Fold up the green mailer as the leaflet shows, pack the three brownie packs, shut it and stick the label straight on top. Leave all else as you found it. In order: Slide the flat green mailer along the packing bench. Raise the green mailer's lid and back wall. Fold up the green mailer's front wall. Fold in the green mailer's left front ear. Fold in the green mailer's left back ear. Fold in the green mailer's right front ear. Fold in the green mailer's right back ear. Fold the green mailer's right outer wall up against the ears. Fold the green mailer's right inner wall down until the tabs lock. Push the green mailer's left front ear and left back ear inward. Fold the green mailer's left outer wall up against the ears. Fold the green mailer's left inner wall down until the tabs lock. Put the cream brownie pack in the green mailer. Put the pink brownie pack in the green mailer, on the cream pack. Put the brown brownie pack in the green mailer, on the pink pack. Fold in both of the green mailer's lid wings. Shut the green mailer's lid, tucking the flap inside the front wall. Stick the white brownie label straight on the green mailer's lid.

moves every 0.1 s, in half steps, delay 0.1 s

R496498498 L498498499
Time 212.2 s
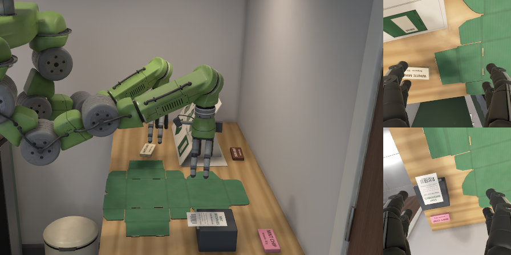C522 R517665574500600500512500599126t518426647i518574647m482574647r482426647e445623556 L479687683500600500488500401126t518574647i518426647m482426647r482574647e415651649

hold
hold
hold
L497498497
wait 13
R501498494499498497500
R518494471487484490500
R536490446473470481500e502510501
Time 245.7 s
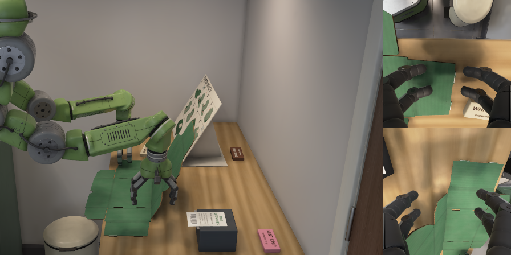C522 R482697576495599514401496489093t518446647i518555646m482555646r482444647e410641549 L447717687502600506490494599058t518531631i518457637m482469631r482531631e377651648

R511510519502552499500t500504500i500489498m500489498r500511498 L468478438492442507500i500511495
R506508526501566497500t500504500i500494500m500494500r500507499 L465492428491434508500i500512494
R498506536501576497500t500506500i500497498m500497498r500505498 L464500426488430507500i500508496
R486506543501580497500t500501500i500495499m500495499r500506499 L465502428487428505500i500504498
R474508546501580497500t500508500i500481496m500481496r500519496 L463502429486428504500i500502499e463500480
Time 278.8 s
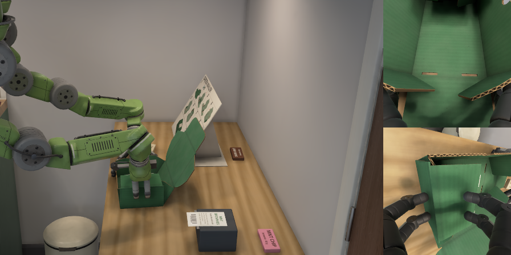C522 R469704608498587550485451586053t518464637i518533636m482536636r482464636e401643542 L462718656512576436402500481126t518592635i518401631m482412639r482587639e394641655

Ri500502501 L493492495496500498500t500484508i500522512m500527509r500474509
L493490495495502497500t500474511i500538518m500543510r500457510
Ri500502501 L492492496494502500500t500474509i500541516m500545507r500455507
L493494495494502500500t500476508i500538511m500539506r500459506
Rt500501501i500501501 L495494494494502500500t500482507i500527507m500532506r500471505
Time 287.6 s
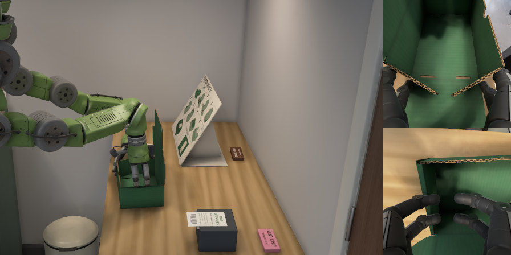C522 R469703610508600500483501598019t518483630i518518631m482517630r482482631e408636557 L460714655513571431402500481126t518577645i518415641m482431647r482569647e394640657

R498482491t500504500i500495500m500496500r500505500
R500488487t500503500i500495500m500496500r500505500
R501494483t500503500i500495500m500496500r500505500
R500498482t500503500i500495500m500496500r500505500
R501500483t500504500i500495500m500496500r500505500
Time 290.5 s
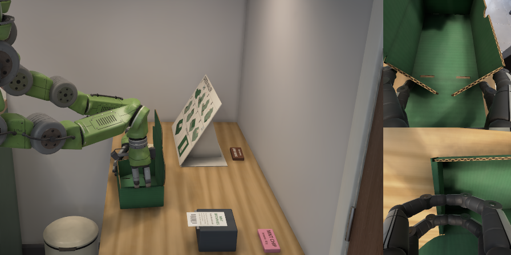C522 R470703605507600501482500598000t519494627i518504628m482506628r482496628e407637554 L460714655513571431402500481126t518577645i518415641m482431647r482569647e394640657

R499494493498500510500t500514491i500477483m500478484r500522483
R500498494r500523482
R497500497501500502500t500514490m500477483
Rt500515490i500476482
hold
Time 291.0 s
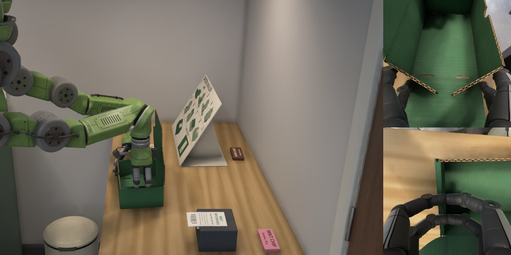C522 R470703605502600500482500598000t519495628i518504629m482506629r482496629e409635555 L460714655513571431402500481126t518577645i518416641m482431647r482569647e393640657

Rt500512492i500479485m500480486r500520485
R499502498t500508494i500485489m500486490r500515489
R500506497t500504497i500491494m500492495r500509494
R500510497t500499500i500498498m500498499r500502499
R499514496t500498501i500500499m500501500r500500499
R499518496t500505497i500490493m500490494r500510493
R499524496t500511493i500480485m500481486r500519486
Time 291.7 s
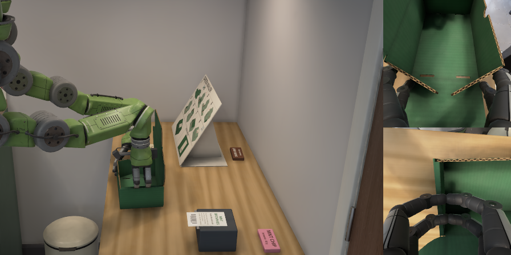C522 R470703605502600500482500598000t519493628i518505630m482508629r482496629e409636555 L460714655513571431402500481126t518577645i518416641m482431647r482569647e393640657

R497528497t500514492i500477482m500477483r500522484
R496532495i500477484
R495534494
R495534494m500477484
hold
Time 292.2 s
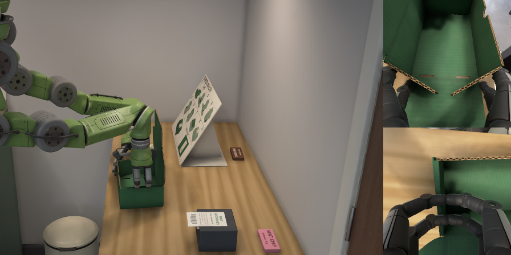C522 R470704605503600501482500598000t519494627i518505628m482507628r482496628e410636555 L459714655513571431402500481126t518577645i518415641m482431647r482569647e394640657

Rr500522484
Rt500515492i500476484m500476484r500523484
R495522494t500511495i500481488m500481488r500518488
R495506494500500500500t500498501i500497497m500496496r500502497
R495488497500500497500t500485503i500516502m500514501r500484502
R493470501500500494500t500480504i500522502m500520502r500478502
R489462530487500490500t500483504
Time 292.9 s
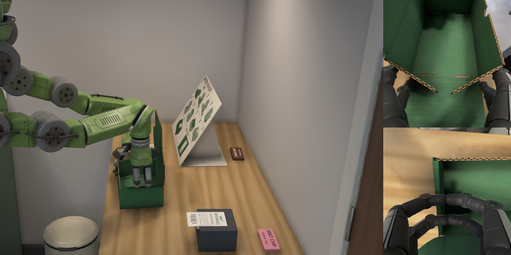C522 R470703605503600500482501598001t519490628i518507628m482509628r482493628e409636555 L460714655513571430402499481126t518577645i518416641m482431647r482569647e394640657

R481472571467500486500i500510501m500509501
R484482577466500487500
R491490542
Rt500501499
hold
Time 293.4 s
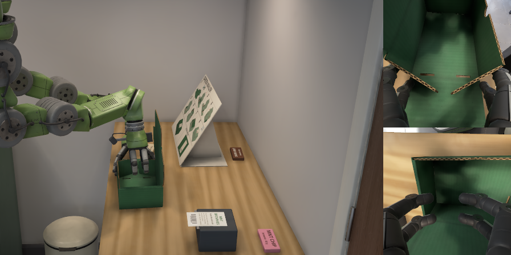C522 R467697617512597481483521596037t519473632i518526630m482526630r482474630e412629568 L460714655513571431402499481126t518577645i518416641m482431647r482569647e393640657

R499498493
hold
R501500489506500500500t500503500i500497500m500497500r500503500
R509504445521500506500t500502499i500497499m500497499r500503499
R516510405535500510500t500502500i500498500m500498500r500502500
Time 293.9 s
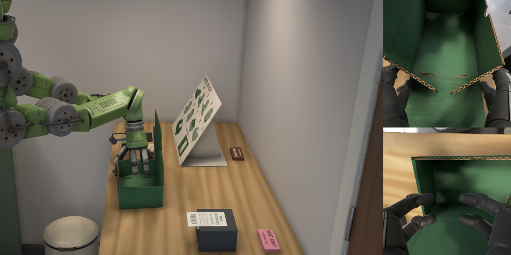C522 R468697616512598483483519597035t519475631i518525630m482525630r482475630e411630567 L460714655513571431402500481126t518577645i518416641m482431647r482569647e393640657

R511534417529500507500t500502499i500496499m500496499r500503499 L499496496
R504560458515500503500t500505498i500491497m500491497r500508497
R501578489t499500500i500499500m500499500r500501500
R500574500i500503501m500503501r500498501
R500546503t500498501i500505502m500505502r500496502
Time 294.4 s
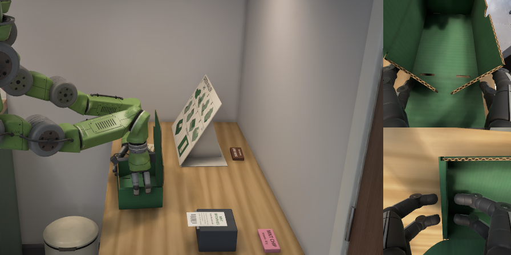C522 R470708602507600501482500598023t519479629i518518629m482518628r482481628e407638552 L460714655513571431402500481126t518577645i518416641m482431647r482569647e394640657

R497516500
hold
hold
hold
hold
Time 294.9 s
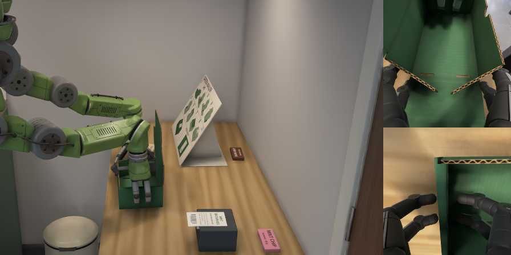C522 R470714602507600501482500598030t519477630i518523630m482523630r482477630e407640553 L460714655513571431402500481126t518577645i518416641m482431647r482569647e393640657

R500508500t500506500i500495500m500495500r500505500
R500518500
R499520498i500495500m500495500r500505500
R497518497t500502500i500495500m500495500r500505500
R497512497t500502500i500495500m500495500r500505500
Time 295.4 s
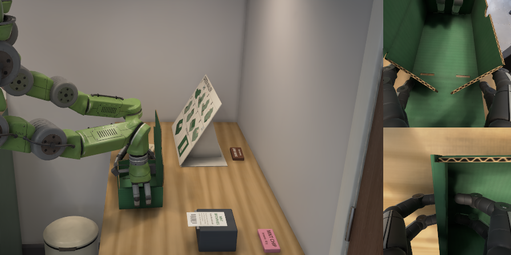C522 R470717602507600501482500598020t519483630i518518630m482518630r482482630e407641553 L460714655513571431402500481126t518577645i518416641m482431647r482569647e393640657

Rt500502500i500495500m500495500r500505500
Rt500503500i500495500m500495500r500499500
Rt500503500i500496500m500496500r500499500
Rt500504500
Rt500505497i500492495m500492495r500510495
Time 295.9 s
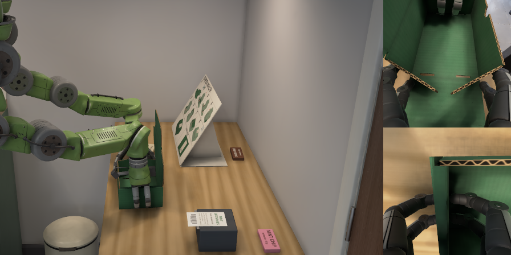C522 R470719602507600501482500598009t519486631i518511631m482511630r482484631e407641553 L460714655513571431402500481126t518577645i518416641m482431647r482569647e393640657

Rt500510493i500484489m500484489r500519489
Rt500513490i500480485m500481486r500522486
Rt500511493i500483489m500484489r500519489
Rt500510494i500484490m500485490r500517490
Rt500507496i500488493m500489493r500513493
Rt500502499i500496498m500496498r500505498
Rt500499500i500501500m500501500r500499500
Rt500499500
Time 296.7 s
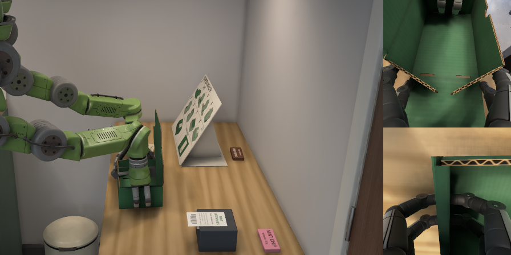C522 R470719602507600501483500598005t519488630i518509629m482508629r482487630e407641553 L460714655513571430402500481126t518577645i518416641m482431647r482569647e393640657

Rt500498500i500502500m500502500r500498500
Rt500498499i500502499m500502499r500498499
Rt500495501i500507500m500507500r500495500
Rt500494501i500507501m500508501r500495500
Rt500497500i500506501
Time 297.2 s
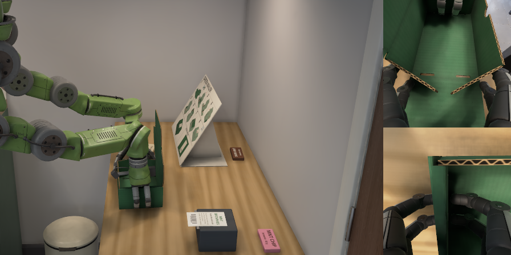C522 R470719602507600501482500598016t519482630i518514629m482514629r482482630e407641553 L460714655513571430402500481126t518577645i518416641m482431647r482569647e393640657

Rr500500501
Rt499501500m500502501
hold
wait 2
R499492498
R499464498501500502500
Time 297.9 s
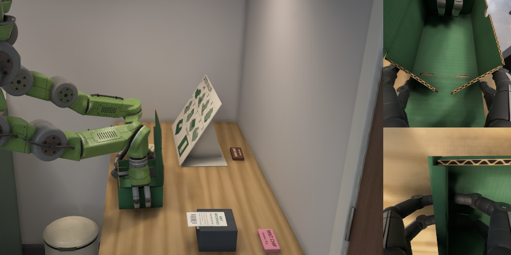C522 R470719602507600501482500598022t518481631i518518630m482519630r482481631e407641553 L460714655513571431402500481126t518577645i518416641m482431647r482569647e393640657

R499432498500500503500
R499410498500500506500
R498408501500500506500
R496440519
R491480536
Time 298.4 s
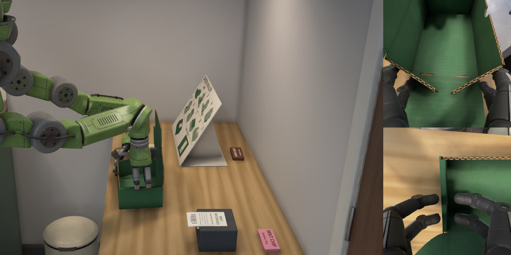C522 R470700603505600501482499598021t518481631i518518630m482519630r482481631e407635553 L460714655513571431402500481126t518577645i518416641m482431647r482569647e393640657

R492508533
R496520517
R497522505
R499518498
R497516497
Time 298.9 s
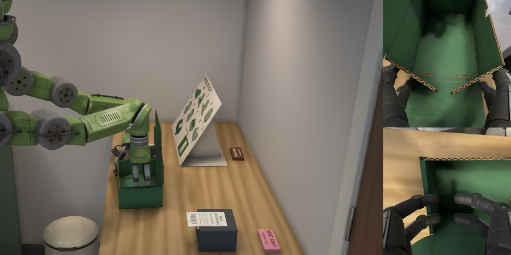C522 R469703609504600501482500598021t518481630i518518630m482519630r482481631e409635557 L460714655513571431402500481126t518577645i518416641m482431647r482569647e393640657

R497520497
R497522497
Rt501499503
R496520495501500502500t501498504
hold
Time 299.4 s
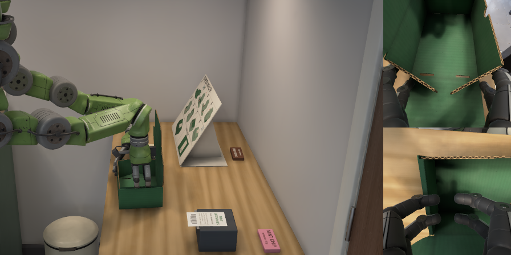C522 R469704609504600500482501598020t518482628i518518630m482519630r482482630e410635557 L460714655513571431402499481126t518576645i518416641m482431647r482569647e394640657

R495516494503500500500t500498505r500499501
R494498492505500496500t500497506
R495480491507500489500
R500474484511502475500
R508472478516502463500t500499500
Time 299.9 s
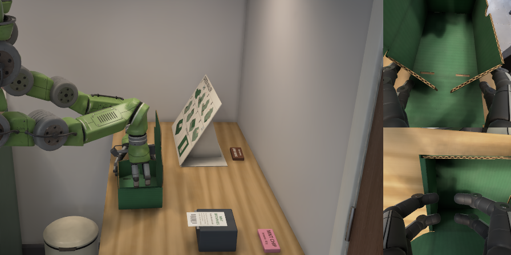C522 R470701609509600502482500598023t519480633i518518630m482519630r482481631e408635556 L460714655513571430402499481126t518576645i518417642m482431647r482569647e394640657

R511484470522502452500t500501498
R514494467527504443500t500501497
R514510473528506440500t500501498
R510522484525506442500
R505532493519506455500
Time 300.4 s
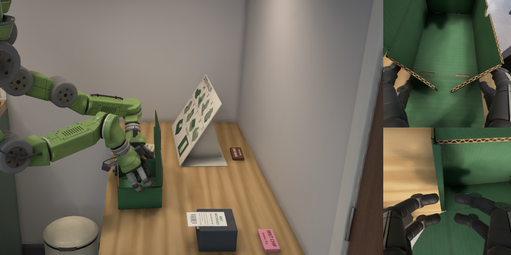C522 R474700603552583520483488598022t519481631i518518630m482519630r482481631e388644538 L460714655513571431402500481126t518576645i518417642m482431647r482569647e393640657

R502534499514504467500
R500522500
hold
hold
R497500497502500499500
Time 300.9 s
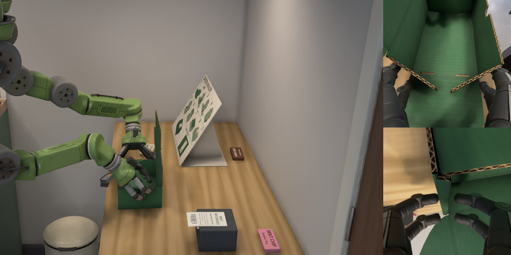C522 R475705603567570524483483597022t519481631i518518630m482519630r482481631e381649531 L460714655513571431402500481126t518576645i518417642m482431647r482569647e394640657

hold
hold
Rt500503500i500498501m500497500r500503500
Rt500505500i500496501m500495500r500505500
Rt500505500i500495500m500495500r500505500
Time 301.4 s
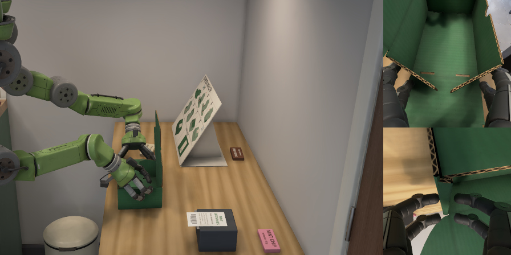C522 R475705602568569525483482597019t519482631i518518631m482517631r482482631e381649531 L460714655513571431402500481126t518576645i518417642m482431647r482569647e394640657

Rt500499500i500495500m500495500r500505500
Ri500495500m500495500r500505500
Ri500495500m500495500r500505500
Ri500495500m500495500r500506500
Ri500495500m500495500r500506500
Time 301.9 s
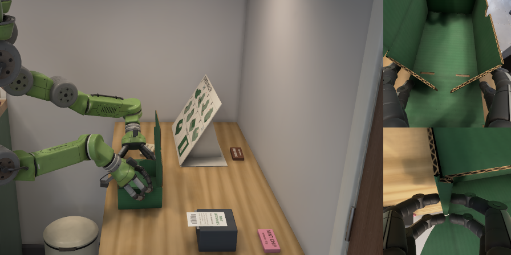C522 R475705603568569525483482597012t519482631i518510631m482510631r482490631e381649531 L460714655513571431402500481126t518576645i518417642m482431647r482569647e394640657

Ri500495500m500495500r500505500
Rt500508497i500493495m500493495r500507495
Rt500511495i500488492m500489492r500512492
Rt500511495i500488491m500488491r500512491
Rt500511494i500485490m500487491r500514490
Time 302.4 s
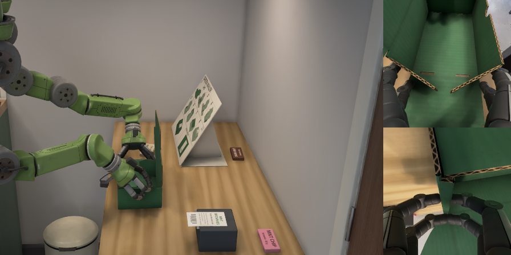C522 R475705602568569524483483597006t519485630i518506630m482505629r482495630e381649531 L460714655513571431402500481126t518576645i518417642m482431647r482569647e394640657

Rt500512493i500483488m500485490r500516489
Rt500514492i500481486m500483488r500518487
Rt500516490i500479484m500480486r500520485
Rt499517488i500477481m500479483r500522482
Rt499517489r500522483
hold
R499502498
R499508498
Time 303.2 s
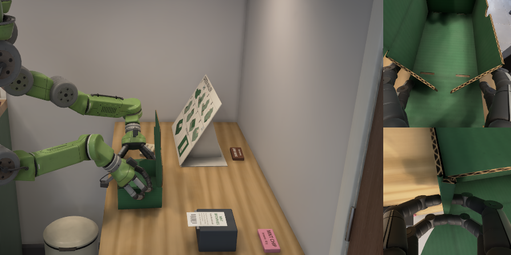C522 R475705602568570524483483597005t517486630i518506630m482505629r482495629e381649531 L460714655513571431402500481126t518576645i518417642m482431647r482569647e394640657

R499512498
R499516498
R499520498
R499526498
R499530498
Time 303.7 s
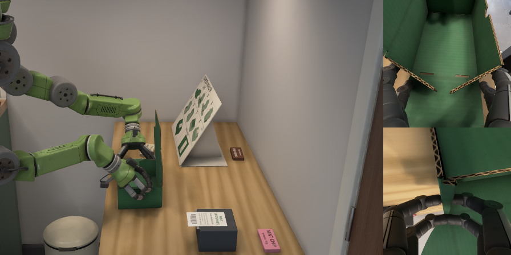C522 R475705602568569525482483597005t517486629i518507630m482505629r482495629e382649531 L460714655513571431402500481126t518576645i518416641m482431647r482569647e394640657

R497532500
R497534497
R497534497
hold
hold
R497534497500500503500t501514493i500480486m500482487r500519487
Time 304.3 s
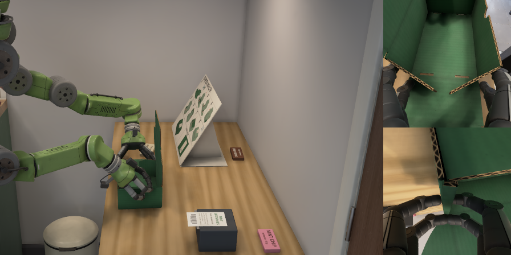C522 R475705603568569525482483597005t517486629i518507630m482505629r482495629e382649531 L459714655513571431402500481126t518576645i518416641m482431647r482569647e394640657

R497534497500500506500t501512494i500482488m500484489r500516489
R499534496499502508500t501511495i500484490m500486491r500515491
R499536496499502508500i500485491m500487492r500513492
R498536494498500507500t500510495i500486492m500488494r500512493
R498536494498500510500i500487492
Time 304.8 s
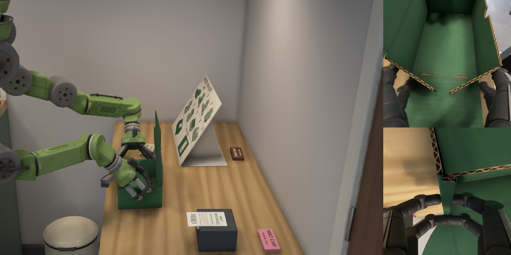C522 R476705603566571525483482597005t518485630i518507629m482506628r482495628e382649532 L459714655513571431402500481126t518576645i518416641m482431647r482569647e394640657

R499536493498500510500t500509495m500489495r500511494
R499536493498500510500t500509496i500488493r500511496
Rm500489496r500510496
hold
hold
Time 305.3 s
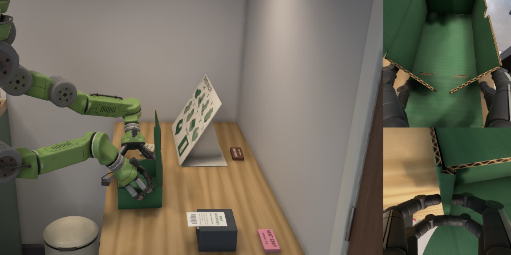C522 R476706603563574525483482597005t518485630i518507629m482506626r482495627e383648533 L459714655513571431402500481126t518576646i518416641m482431647r482569647e394640657

Ri500489494m500490497 Lt500501500i500503501m500498499r500502499
Lt500506497i500500499m500491496r500509496
Rt500508496 Lt500510494i500498498m500484493r500516493
Lt500510493i500497498m500483492r500517492
Li500497498m500489494r500511494
hold
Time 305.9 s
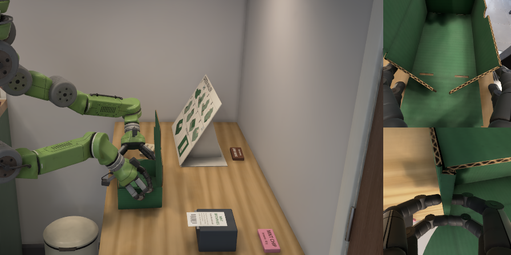C522 R476706603563574525483482597005t518485630i518507629m482506626r482495627e383648533 L459714655513571431402500481126t518585640i518414639m482417641r482583641e394640657

Li500499499
hold
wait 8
L506502500
hold
hold
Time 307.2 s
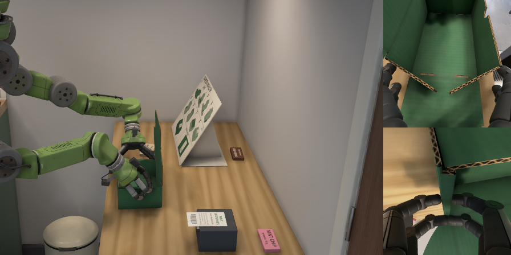C522 R476706603563574525483481597005t518485630i518507629m482506626r482495627e383648533 L460714655513571431402500481126t518588638i518412638m482412638r482588638e394640657

hold
Lt500500502i500505505m500507505r500494505
Lm500516508r500484508
Li500505504m500516507r500484507
Lm500512504
Li500504502m500506502r500492502
